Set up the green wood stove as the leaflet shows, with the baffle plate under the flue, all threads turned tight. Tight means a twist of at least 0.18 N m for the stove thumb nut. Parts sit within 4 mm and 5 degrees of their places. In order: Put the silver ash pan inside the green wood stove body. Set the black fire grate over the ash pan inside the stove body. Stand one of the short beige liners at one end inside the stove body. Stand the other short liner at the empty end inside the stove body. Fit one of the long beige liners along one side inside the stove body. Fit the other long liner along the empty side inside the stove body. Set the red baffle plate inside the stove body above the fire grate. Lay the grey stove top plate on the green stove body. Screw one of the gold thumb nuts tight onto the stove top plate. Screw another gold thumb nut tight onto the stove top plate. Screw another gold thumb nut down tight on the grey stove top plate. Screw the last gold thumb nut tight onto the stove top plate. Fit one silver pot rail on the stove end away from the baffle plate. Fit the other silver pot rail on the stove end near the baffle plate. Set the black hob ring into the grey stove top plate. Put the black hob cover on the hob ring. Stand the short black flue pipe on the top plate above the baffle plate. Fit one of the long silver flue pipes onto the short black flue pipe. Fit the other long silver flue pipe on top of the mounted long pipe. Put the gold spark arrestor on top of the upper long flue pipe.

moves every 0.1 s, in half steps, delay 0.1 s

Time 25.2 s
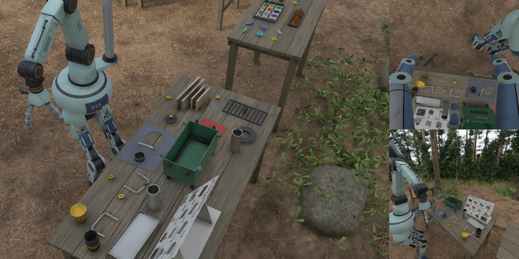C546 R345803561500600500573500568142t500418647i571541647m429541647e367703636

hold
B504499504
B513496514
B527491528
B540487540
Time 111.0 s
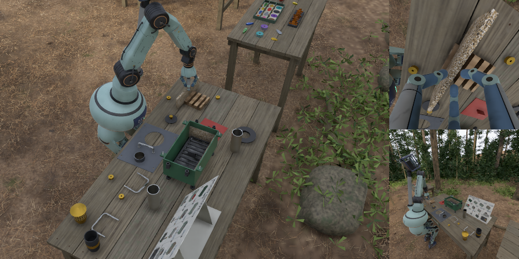C546 R510872704506600497585493448030t500477647i520512647m480512647e466738675

R500514500
R500506500
hold
hold
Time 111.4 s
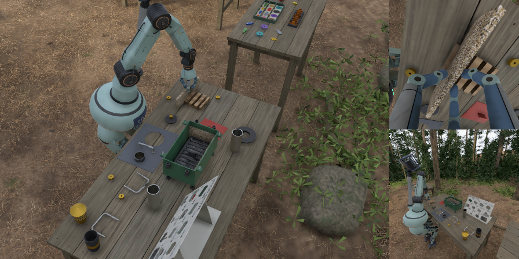C546 R509874704506600497585493448030t500477647i520512647m480512647e468739675

hold
Rt500506500i496498500m505497500
hold
Rt500506500i496498500
Rt500506500i496497500m505497500
Rt500506500i496497500m505497500
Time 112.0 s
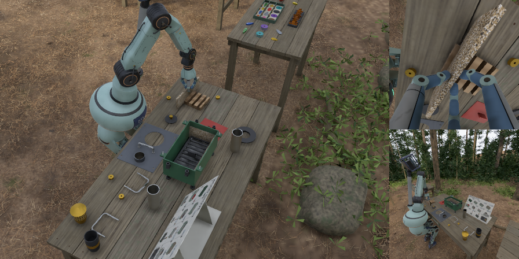C546 R509874704506600497585493448021t500483647i516510647m484509647e468739675

Rt500501499i495497500m501500499
Ri495496500
Ri494496499
Ri494496499
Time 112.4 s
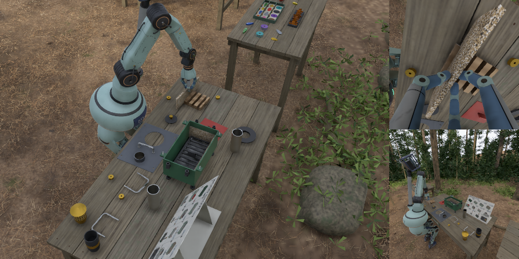C546 R510874704506600497585493448017t500483647i513508648m485509646e468739675

Ri493495498
Ri494495499
Ri494495499
Ri497497498m500499500
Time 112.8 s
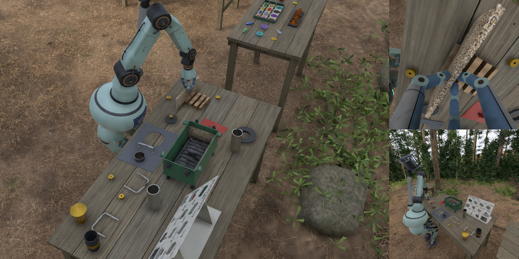C546 R510874704506600497585493448015t500482647i509507648m485509646e468739675

Rt500514493i484489488m514491492
Rt500524486i472482475m526484481
Rt500531480i467478466m532481473
R500492500i472478470m525483478
R500480500i473479472m526483477
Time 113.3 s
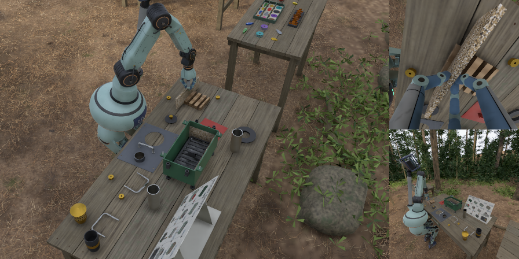C546 R509874704506600497585493448006t500484646i503506645m492506643e468739675

R500462500
R502446500i473478472
R500436500
R500436500
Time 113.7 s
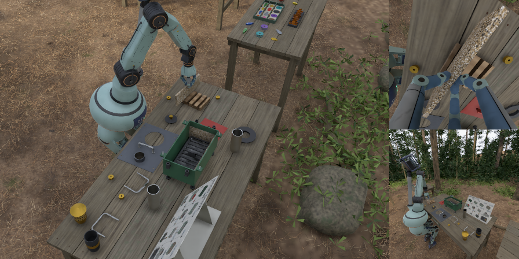C546 R510866704506600497585493448005t500484646i503506645m493506643e462736673

R500434498502502500500
R501430494502508502500t500530480i474478473
R503428472501526504500
R503430438505548507500
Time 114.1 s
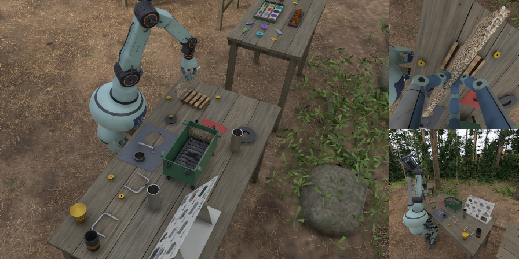C546 R509850702505600498583494444005t500484646i503506645m493506643e450731665

R504436409507562509500
R502450395504566511500i475477473
R503460389502568511500
R504466385500570512500
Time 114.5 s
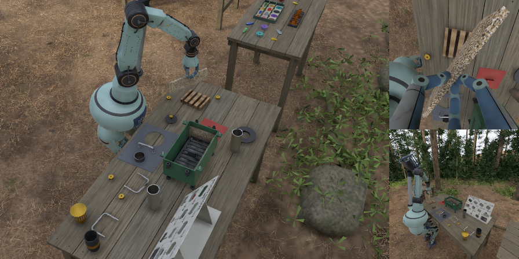C546 R510838686499600501556501417005t500484646i503506645m493506643e441729660

R504468385498568512500
R503468387498566514500
R504468385496568513500t499530480i476476474
R504468383493568515500
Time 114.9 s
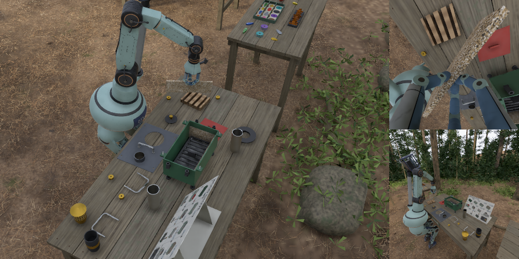C546 R510830659490599505501505400005t500484646i503506645m493506643e439729660

R504468383493568515500
R504468383493566515500
R504468385491564517500
R504468383489566518500
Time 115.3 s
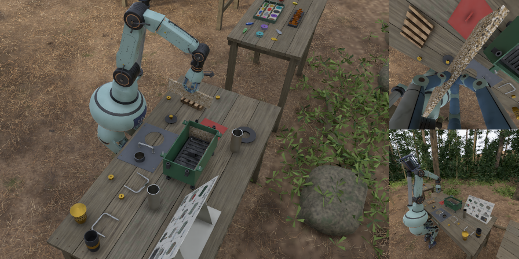C546 R511823637484598508458501409005t500484646i503506645m493506642e444730658

R504470383487566518500
R504470381487566518500t499530480i477475474
R502472383487564518500
R502472381484566520500
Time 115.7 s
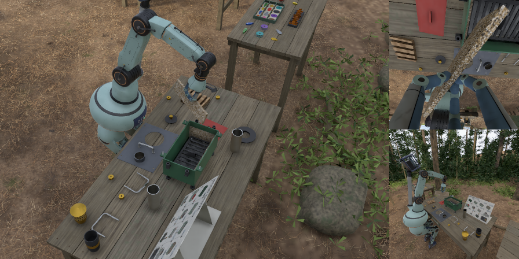C546 R511816612476596511421487440005t500484646i503506645m493506642e455735650

R502480381482564519500
R505492379482564521500
R504512383482558519500t499531479i478475475
R503540391485548518500
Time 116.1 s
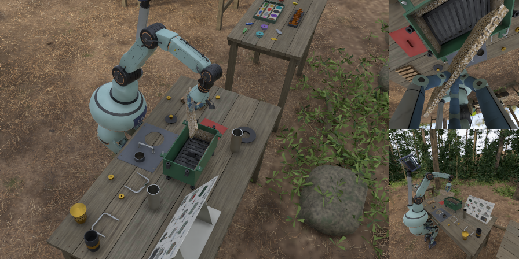C546 R512812584467593514406468491005t500484646i503505645m493506642e469748630

R500558417490532512500
R501568447493514505500
R502558476
R499542492
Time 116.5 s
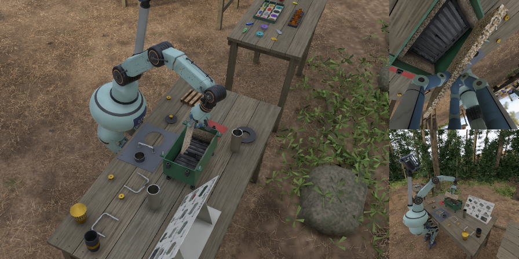C546 R512822569464592516408462512005t500484646i503505645m493506642e474758621

R500524498t499531479i479474476
hold
Rt499531478
Rt499531478
